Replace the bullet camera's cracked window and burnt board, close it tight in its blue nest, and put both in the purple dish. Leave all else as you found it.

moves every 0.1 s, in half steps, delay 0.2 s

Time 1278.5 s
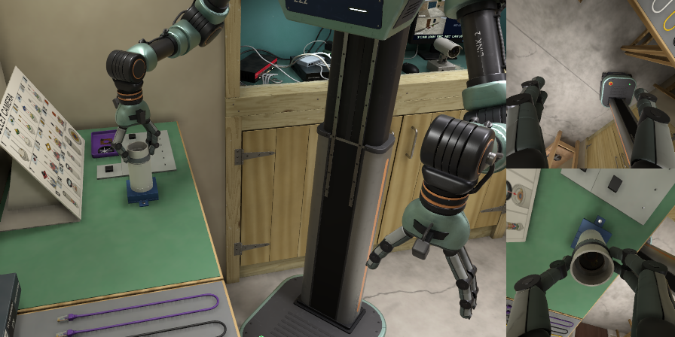C532 R430663529501600501577499563050t500467645i512534646m488534646e467598598 L566634387500600500419500559126t500575645i512426647m488426647e611601447

R502500502500616502500
R502500502500616502500
R502498502500618500500
R502498502500620500500
R502500502500620502500
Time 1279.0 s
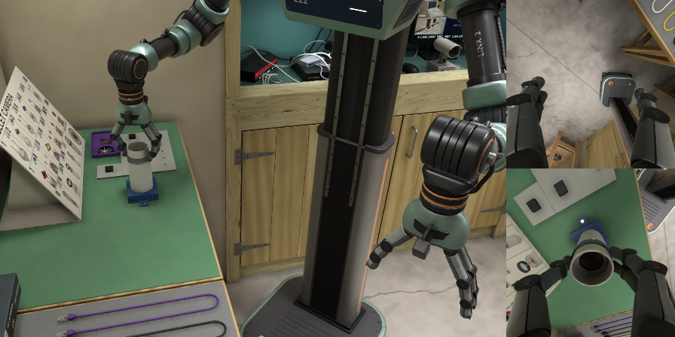C532 R430663529500600500594500467050t500467645i512534646m488534646e467598599 L567634387500600500419500559126t500575645i512426647m488426647e611601447

R502500502500618502500
R502500502500616502500
R502500502500616500500
R502500502500618500500
R502500502500622500500
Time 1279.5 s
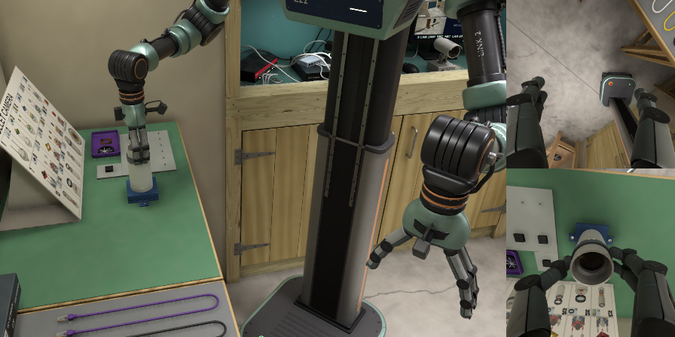C532 R430663529500600500519500402050t500467645i512534646m488534646e468598599 L567634387500600500419500559126t500575645i512426647m488426647e611601447

R502500502500620502500
R502500502500624502500
R502500502500624500500
R502500500500622500500
R502498500500624500500
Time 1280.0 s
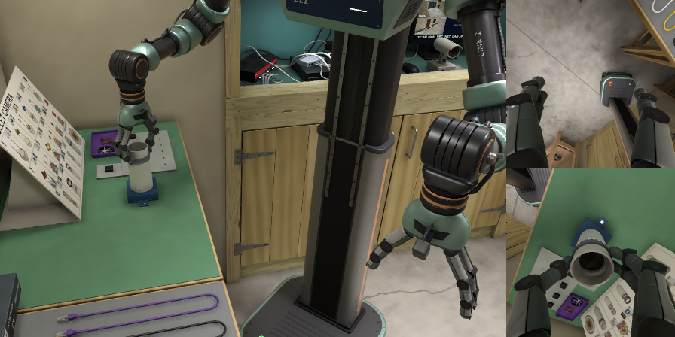C532 R430663529500600500422500437050t500467645i512534646m488534646e468598599 L567634387500600500419500559126t500575645i512426647m488426647e611601447

R502498500500624500500
R500500502500624500500
R500500500500622500500
R502500500500622500500
R502500502500626500500
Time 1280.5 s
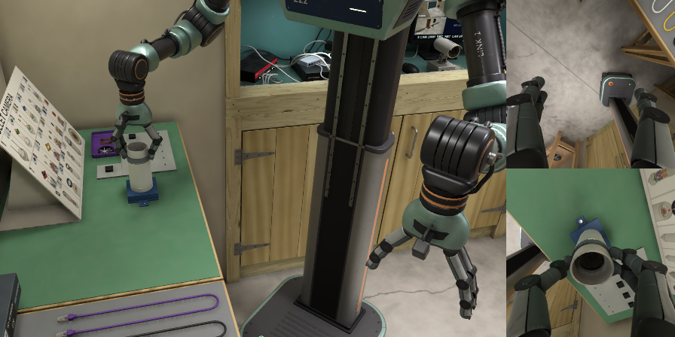C532 R430663529500600501408500540050t500467645i512534646m488534646e468599598 L566634387500600500419500559126t500575645i512426647m488426647e611601447

R500500502500622500500
R500500502500624502500
R500498502500622502500
R502498502500600500500
R502500502498554500500
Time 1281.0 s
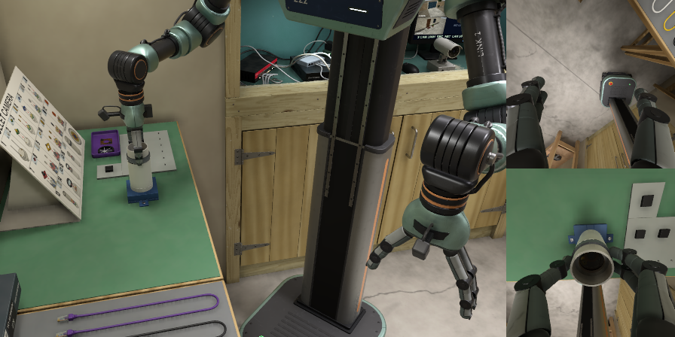C532 R430663529500600501495499600050t500467645i512534646m488534646e468599598 L566634387500600500419500559126t500575645i512426647m488426647e611601447

hold
R502498502500502500500
hold
hold
Rt500515497i500487498m500487498
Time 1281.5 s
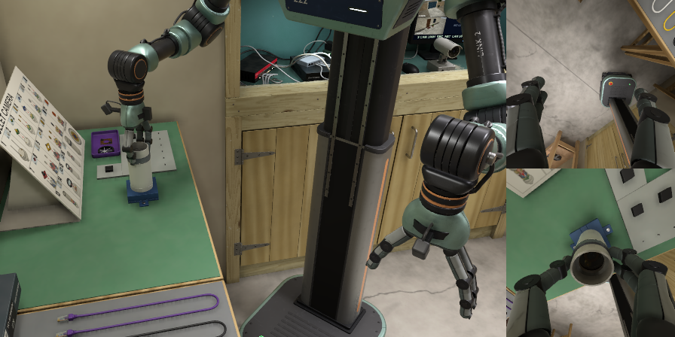C532 R430663529500600501519499598050t500467645i512534646m488534646e468599598 L566634387500600500419500559126t500575645i512426647m488426647e611601447

R502500502500498500500t500501500i500499500m500499500
Rt500499500i500501500m500501500
R502500502500494500500t500498500i500503500m500503500
R502500500500456500500t500497500i500504500m500504500
R502498500500412500500
R502498502500386500500
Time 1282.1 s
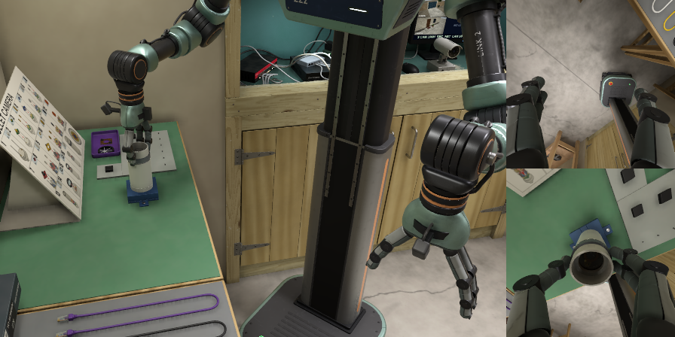C532 R430663529500600501514499599055t500463645i512536646m488536646e468599598 L566634387500600500419500559126t500575645i512426647m488426647e611601447

R502498502498382500500t500498500
R502498502498382500500
R502498502500380500500
R502498504500380500500
R504498502500380500500
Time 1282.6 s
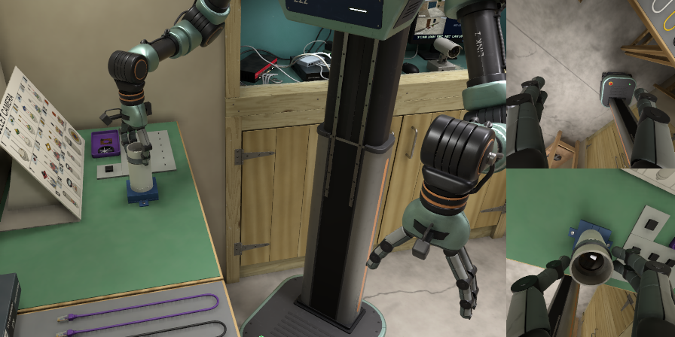C532 R430663529500600500425500566061t500461645i512538646m488539646e468599599 L566634387500600500419500559126t500575645i512426647m488426647e611601447

R502498502500380500500
R502498502500380500500
R500498504500380500500
R502498504500380500500
R500498502500382500500
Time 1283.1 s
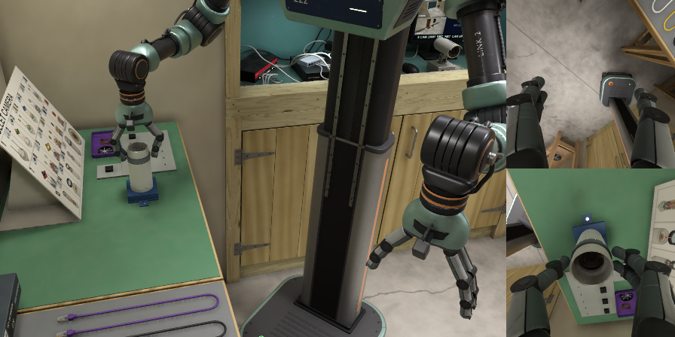C532 R430663529500600500403500477061t500460645i512538646m488539646e468598599 L566634387500600500419500559126t500575645i512426647m488426647e611601447

R500498502500382500500
R500498502502382500500
R500498502502382500500
R500498500500384498500
R500498502500382498500
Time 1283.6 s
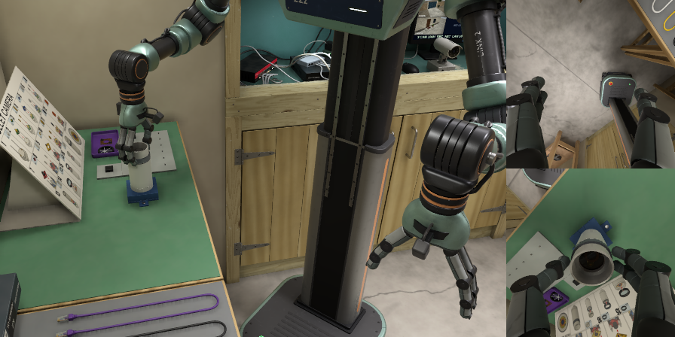C532 R430663530500600501483501401061t500460645i512538646m488539646e468598599 L566634387500600500419500559126t500575645i512426647m488426647e611601447

R500498502500380500500
R500500502500380500500
R500500500500382500500
R502498500500382500500
R502498500500380500500
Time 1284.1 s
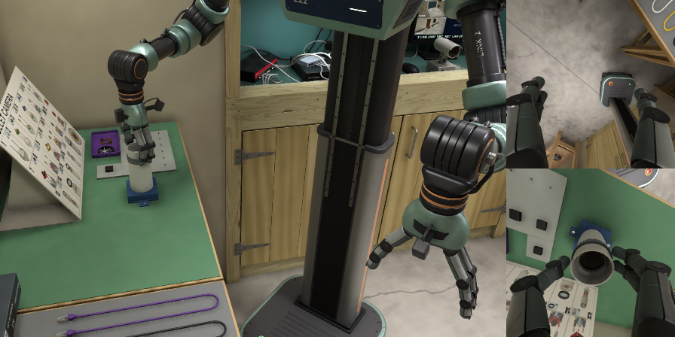C532 R430664529500600501577500436061t500460645i512538646m488539646e468598599 L566634387500600500419500559126t500575645i512426647m488426647e611601447

R502498500500382500500
R502498500500382500500
R502498500500382500500
R502498500500382500500
R502498500500416500500
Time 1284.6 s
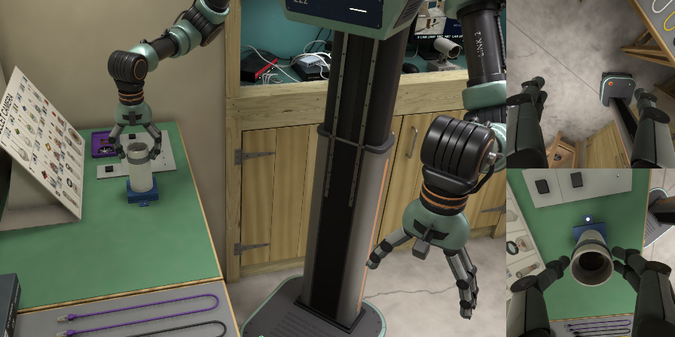C532 R430663529500600500597500526061t500460645i512538646m488539646e468599599 L566634387500600500419500559126t500575645i512426647m488426647e611601447

R502498502500462500500
R502498502500490500500
hold
Rt500502500i500498500m500498500
Rt500510500i500490500m500490500
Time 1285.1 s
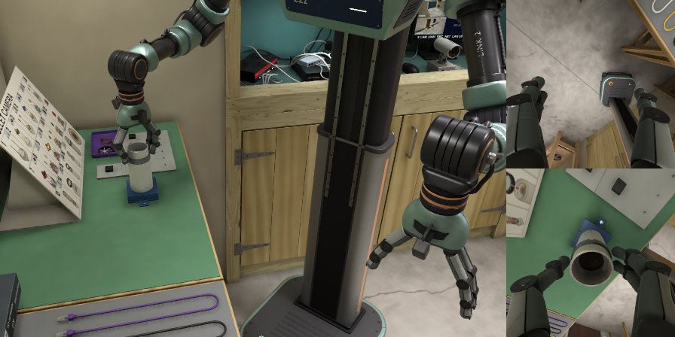C532 R430663529500600500565500576061t500460645i512538646m488539646e468599599 L566634387500600500419500559126t500575645i512426647m488426647e611601447

Rt500505500i500497500m500497500
Rt500513498i500490499m500490499
Rt500522494i500483497m500484497
Rt500527492i500479495m500480495
R502500502500502500500
R502498502500534500500t500528492i500477495m500478495
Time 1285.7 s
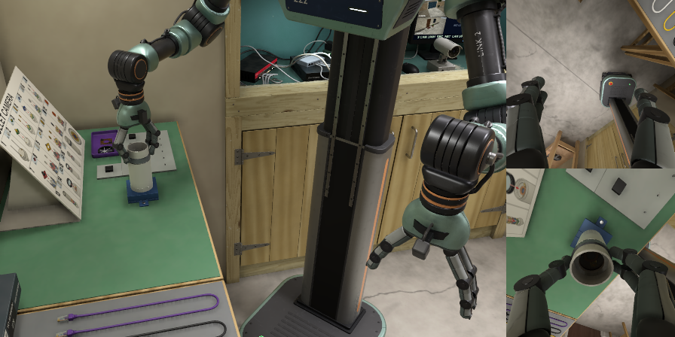C532 R430663529500600500565500576051t500466645i512534647m488534646e468599599 L566634387500600500419500559126t500575645i512426647m488426647e611601447

R502498502500578500500
R500498502500608500500
R500498502500618500500
R502498502500618502500
R502498502500618502500
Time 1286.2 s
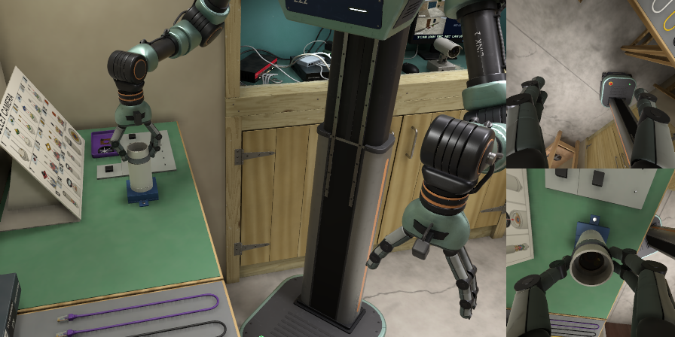C532 R430663529500600501596499529050t500466645i512534647m488534646e468599598 L566634387500600500419500559126t500575645i512426647m488426647e611601447

R502498502500618502500
R502500504500618500500
R502500502500618500500
R502498502500620502500
R502498502500618502500
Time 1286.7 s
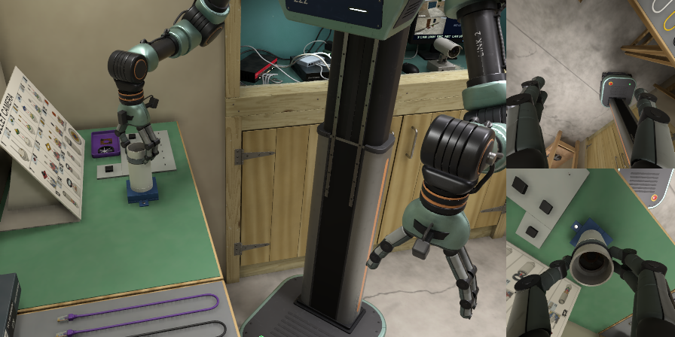C532 R430663529500600501572500431050t500466645i512534647m488534646e467598599 L566634387500600500419500559126t500575645i512426647m488426647e611601447

R502500502500618502500
R502498502500618500500
R502498502500618500500
R502500502500620500500
R502500502500620502500
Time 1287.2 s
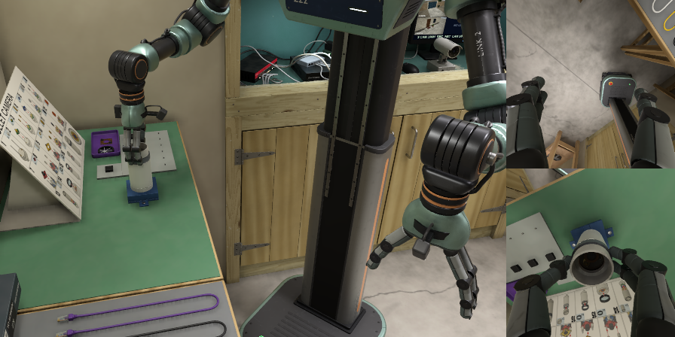C532 R430663529500600500476500403050t500466645i512534647m488534646e468598599 L566634387500600500419500559126t500575645i512426647m488426647e611601447

R502498500500620502500
R502498500500618500500
R502498500500620500500
R502498500500622500500
R502498500500618500500
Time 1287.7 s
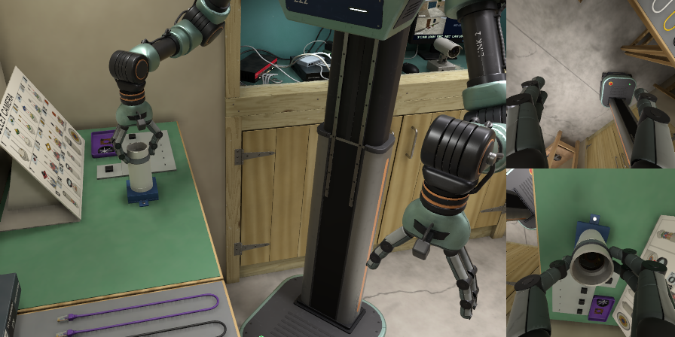C532 R430664529500600500404500473050t500466645i512534647m488534646e468599599 L566634387500600500419500559126t500575645i512426647m488426647e611601447

R502500502500616500500
R502500502500620502500
R500498502500618502500
R500498502500620500500
R500498502500620500500
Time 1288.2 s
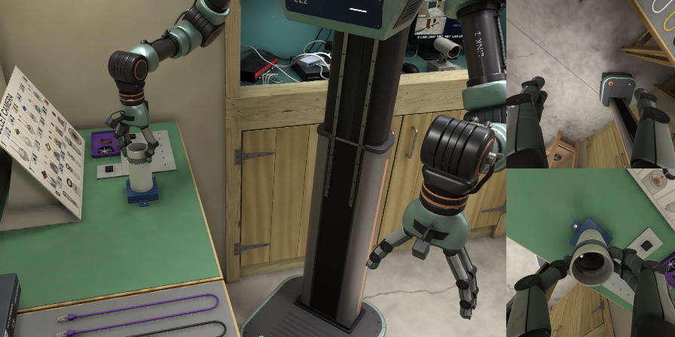C532 R430664529500600501429499570050t500466645i512534647m488534646e468599598 L566634387500600500419500559126t500575645i512426647m488426647e611601447

R500498502500620502500
R500498502500598502500
R502498502500552500500
hold
hold
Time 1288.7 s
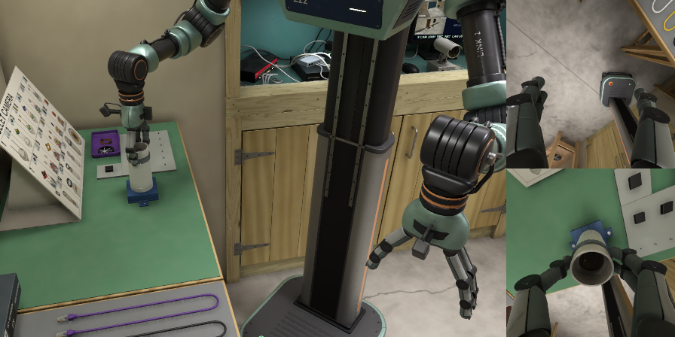C532 R430664529500600501516499599050t500466645i512534647m488534646e468599598 L566634387500600500419500559126t500575645i512426647m488426647e611601447

Rt500522494i500482496m500482496
R502498502500498500500t500509498i500493499m500493499
Rt500499500i500501500m500501500
R502498502500494500500t500498500i500502500m500502500
R502498502500456500500t500497500i500503500m500503500
R502500500500410500500t500497500i500504500m500504500
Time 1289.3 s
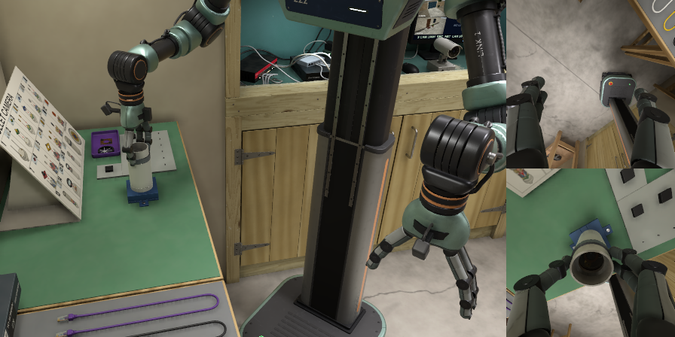C532 R430664529500600501518499598054t500464645i512535647m488535646e468599598 L566634387500600500419500559126t500575645i512426647m488426647e611601447

R504500500500386500500
R504498502500382500500m500502500
R502498502500380500500t500499500
R502498502500382500500
R502498502500380498500
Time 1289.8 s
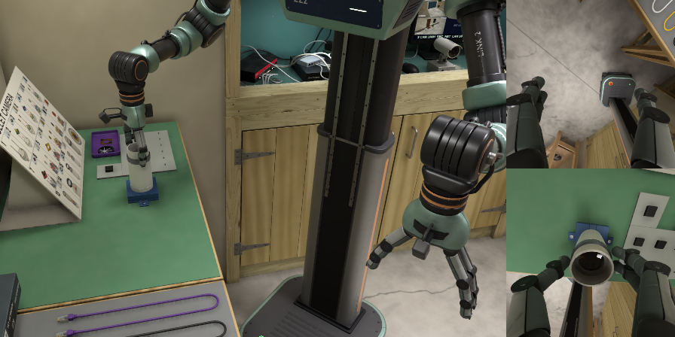C532 R430664529500600501440499580061t500461645i512539647m488539646e468599598 L566634387500600500419500559126t500575645i512426647m488426647e611601447

R502498504500382498500
R502498504500382500500
R502498502500382500500
R502498502500382500500
R500498502500380498500
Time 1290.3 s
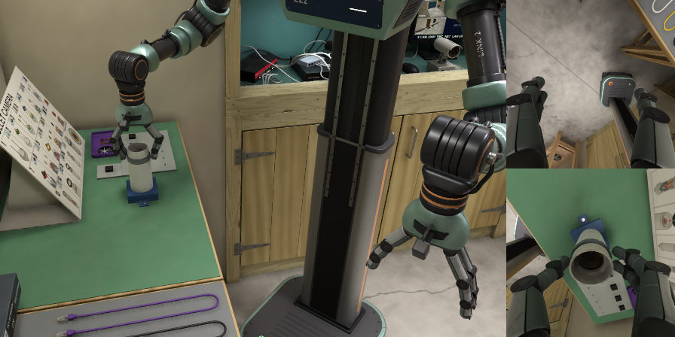C532 R430664529500600501400500497061t500461645i512539647m488539646e468599599 L566634387500600500419500559126t500575645i512426647m488426647e611601447

R500498502500380498500
R500498502500380500500
R500498502500382500500
R500498502500382500500
R500498502500382498500
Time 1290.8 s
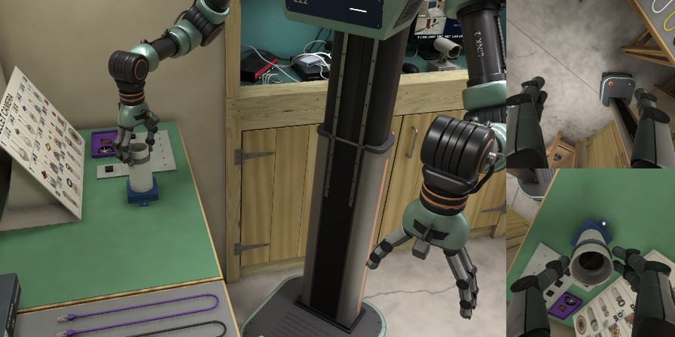C532 R430664529500600500454500411061t500460645i512539647m488539646e468598599 L566634387500600500419500559126t500575645i512426647m488426647e611601447

R500500502500382500500
R500498502500384500500
R502498502500382500500
R500498500500380500500
R500498500500380500500
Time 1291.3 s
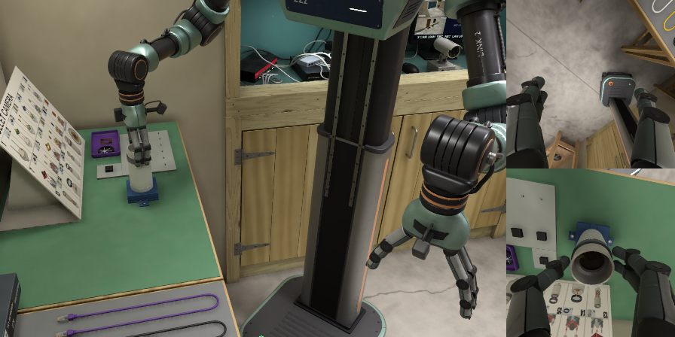C532 R430664529500600500562500422061t500460645i512539647m488539646e468598599 L566634387500600500419500559126t500575645i512426647m488426647e611601447

R500498500500380500500
R502498500500382500500
R502498500500382500500
R502498500500380500500
R502498500500382500500
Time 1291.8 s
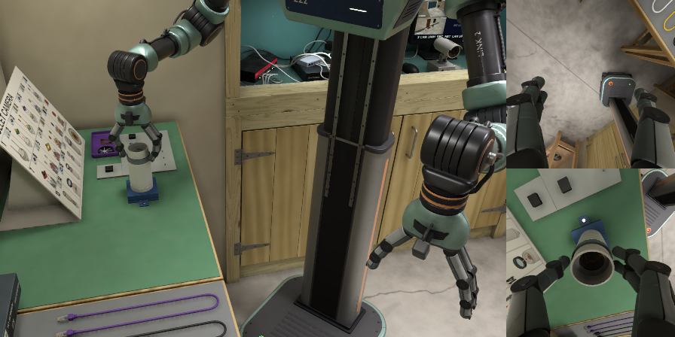C532 R430664529500600500600500504061t500460645i512539647m488539646e468598599 L566634387500600500419500559126t500575645i512426647m488426647e611601447

R502500502500414500500
R502500502500460500500
hold
hold
Rt500502500i500498500m500498500
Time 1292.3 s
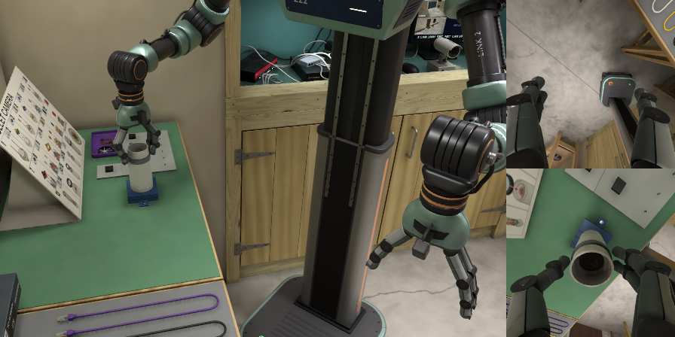C532 R430664529500600500565500576061t500460645i512539647m488539646e468599599 L566634387500600500419500559126t500575645i512426647m488426647e611601447

Rt500510500i500490500m500490500
Rt500505500i500496500m500496500
Rt500513498i500490499m500490499
Rt500522494i500484496m500483496
Rt500527492i500480495m500479495
R502498500500502500500i500481495
R502496502500534500500t500528491i500479495m500477494
R502496502500578500500
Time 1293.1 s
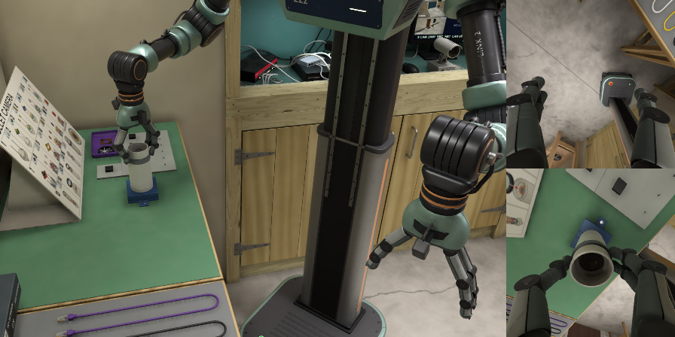C532 R430664529500600500565500576051t500466645i512533646m488535646e468599598 L566634387500600500419500559126t500575645i512426647m488426647e611601447

R502498502500608502500
R502498502500616502500
R502498502500620500500
R502498502500620500500
R502498502500618500500
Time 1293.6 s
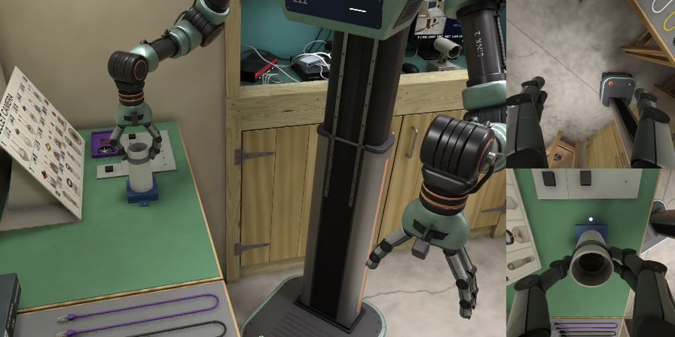C532 R430664529500600500600500508050t500466645i512533646m488535646e468599599 L566634387500600500419500559126t500575645i512426647m488426647e611601447

R502498502500620502500
R502498502500620502500
R502498502500618500500
R502498502500620500500
R502498502500620500500
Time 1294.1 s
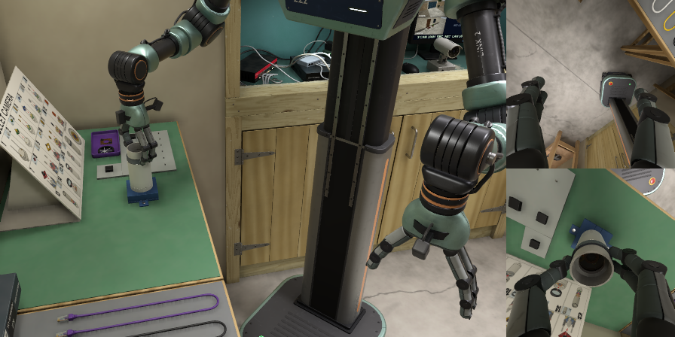C532 R430664529500600501557501418050t500466645i512533646m488535646e468599599 L566634387500600500419500559126t500575645i512426647m488426647e611601447

R502498502500618502500
R502498502500620502500
R502498502500618500500
R504498502500620500500
R502498502500618500500
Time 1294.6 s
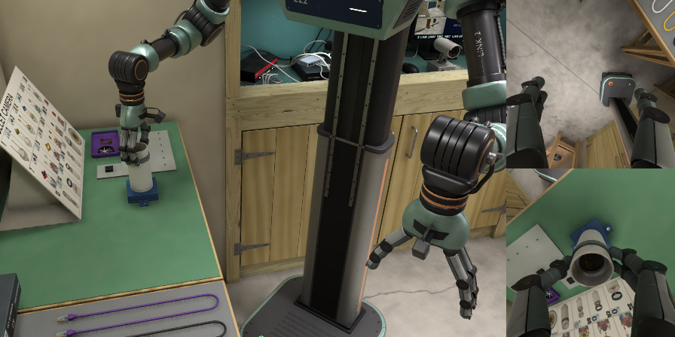C532 R430664529500600500456500410050t500466645i512533646m488535646e468599599 L566634387500600500419500559126t500575645i512426647m488426647e611601447

R502498500500622502500
R502498500500620500500
R502498500500620500500
R502498502500620500500
R502498500500620502500
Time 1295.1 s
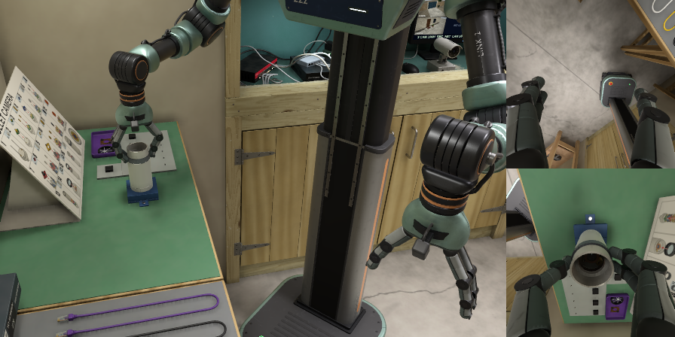C532 R430664529500600500400500493050t500466645i512533646m488535646e468599599 L566634387500600500419500559126t500575645i512426647m488426647e611601447

R502498500500618502500
R502498500500620500500
R500498502500618500500
R500498502500618500500
R500498502500618502500
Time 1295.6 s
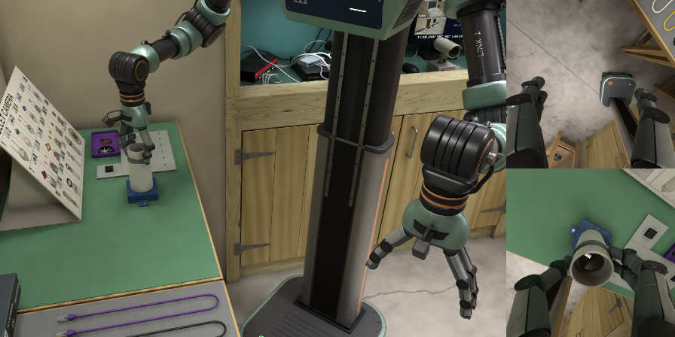C532 R430664529500600501446500584050t500466645i512533646m488535646e468599598 L566634387500600500419500559126t500575645i512426647m488426647e611601447

R500498502500600502500
R502498502500556500500
R502498502500518500500
hold
hold
